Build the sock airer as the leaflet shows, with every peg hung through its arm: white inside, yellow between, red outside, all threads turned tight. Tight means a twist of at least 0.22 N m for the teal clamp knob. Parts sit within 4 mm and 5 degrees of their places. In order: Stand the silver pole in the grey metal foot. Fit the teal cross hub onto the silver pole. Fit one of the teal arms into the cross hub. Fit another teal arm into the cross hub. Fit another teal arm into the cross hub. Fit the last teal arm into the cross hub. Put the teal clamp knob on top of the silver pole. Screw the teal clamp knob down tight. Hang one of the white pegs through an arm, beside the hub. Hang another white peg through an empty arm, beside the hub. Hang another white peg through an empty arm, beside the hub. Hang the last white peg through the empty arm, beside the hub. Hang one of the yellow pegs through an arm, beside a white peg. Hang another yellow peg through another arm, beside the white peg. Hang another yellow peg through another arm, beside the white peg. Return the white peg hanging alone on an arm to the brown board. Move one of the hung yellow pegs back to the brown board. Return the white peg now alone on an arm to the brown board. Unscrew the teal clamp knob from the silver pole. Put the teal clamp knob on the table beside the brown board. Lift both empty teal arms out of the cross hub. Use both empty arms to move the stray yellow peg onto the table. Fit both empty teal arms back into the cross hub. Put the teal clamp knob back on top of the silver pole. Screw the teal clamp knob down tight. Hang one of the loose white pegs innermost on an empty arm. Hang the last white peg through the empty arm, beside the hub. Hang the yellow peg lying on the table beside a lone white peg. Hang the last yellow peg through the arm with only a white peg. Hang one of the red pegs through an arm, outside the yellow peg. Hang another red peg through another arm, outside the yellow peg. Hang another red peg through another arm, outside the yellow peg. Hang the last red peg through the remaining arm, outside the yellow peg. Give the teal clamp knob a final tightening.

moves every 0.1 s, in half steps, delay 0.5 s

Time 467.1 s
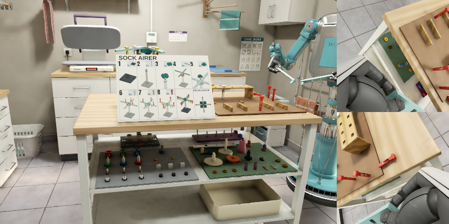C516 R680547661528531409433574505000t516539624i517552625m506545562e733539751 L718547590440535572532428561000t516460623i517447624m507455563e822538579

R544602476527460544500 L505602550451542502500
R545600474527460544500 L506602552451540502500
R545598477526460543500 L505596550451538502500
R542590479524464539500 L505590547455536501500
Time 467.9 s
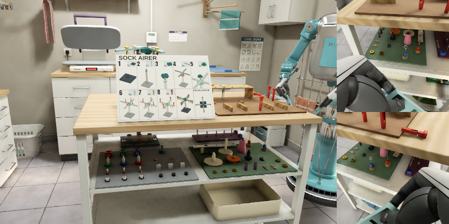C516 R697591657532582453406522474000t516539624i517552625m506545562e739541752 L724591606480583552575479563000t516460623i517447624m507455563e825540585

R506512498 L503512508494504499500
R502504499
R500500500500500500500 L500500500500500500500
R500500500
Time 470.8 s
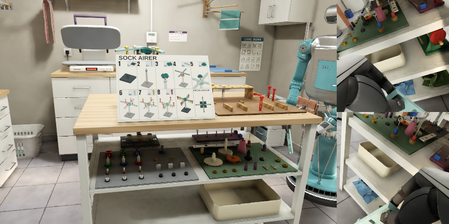C516 R705647654518595474412504453000t516539624i517552625m506545562e751581740 L726647615489595529588496546000t516460623i517447624m507455563e822580601

R500542500e503542498 L500540500e501542504
R500542500e505542497 L500542500e500542507
R500544500e506542494 L501546502e498542508
R500542500e504540495 L500544500e499540506
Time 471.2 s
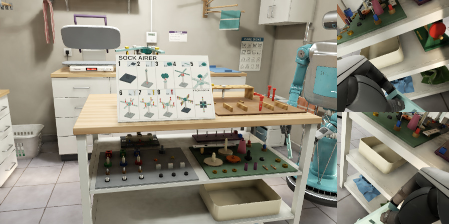C516 R705656654518595474412504453000t516539624i517552625m506545562e752589740 L726656614489595529588496546000t516460623i517447624m507455563e822589602

R500542500e504540495 L500542500e499540506
R500542500e505540497 L500540500e500540507
R500542500e507540496 L500540500e498540508
R500542500e506538494 L500542500e498540508
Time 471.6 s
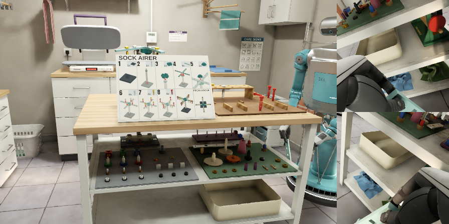C516 R705665654518595474412504453000t516539624i517552625m506545562e752598739 L726665614489595529588496546000t516460623i517447624m507455563e823598603

R500540500e506538494 L500542500e499538510
R498536501e507538496 L499536498e499538510
R497528499e509536496 L499528498e501536509
R499520498e508526494 L498520501e502526511
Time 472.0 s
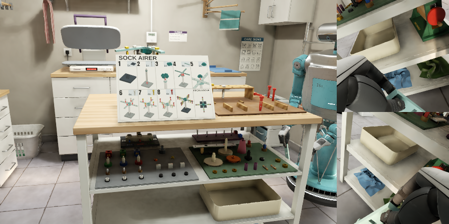C516 R705674654518595474412504453000t516539624i517552625m506545562e753607738 L726674614489595529588496546000t516460623i517447624m507455563e823607605

R500512500e508514494 L500512500e501514512
R500504500 L500504500e499504510
L500502500
hold
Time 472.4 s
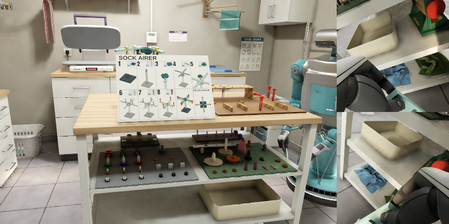C516 R705682654518595474412504453000t516539624i517552625m506545562e755615737 L725682614489595529588496546000t516460623i517447624m507455563e823615607

hold
hold
R500504500 L500504500
R501512502e508508494 L501512502e500508507
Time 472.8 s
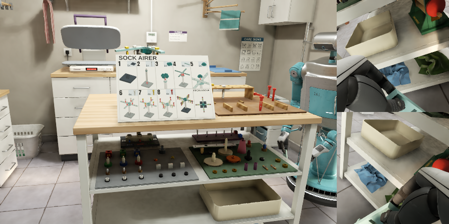C516 R705684654518595474412504453000t516539624i517552625m506545562e756619736 L725684614489595529588496546000t516460623i517447624m507455563e823619609

R503526501e513520491 L501526502e498520516
R503542501e514532488 L503542501e498532518
R500554500e508538487 L502554499e495538518
R500556500e507538488 L500556500502500499500e493538514
R501550502502500499500e505536489 L500550500e493536512
R501544502e506534491 L500544500e497534509
